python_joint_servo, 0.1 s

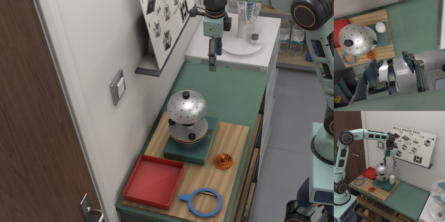R joints 7 17 -28 91 8 74 -33, 441 -235 1201, 0 0 -100, -6 -100 0, 82. Torso joints 436. Base. Camera 257 1007 2188, 21 -68 -70, -97 -22 -8
arm.servo_j([0.129, 0.293, -0.485, 1.597, 0.141, 1.285, -0.575])
arm.gripper.move(0.082)
torso.move(0.436)
base.move(0.000, 0.000, 0.000)

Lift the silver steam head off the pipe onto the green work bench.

arm.servo_j([0.057, 0.310, -0.453, 1.557, 0.148, 1.303, -0.451])
arm.gripper.move(0.072)
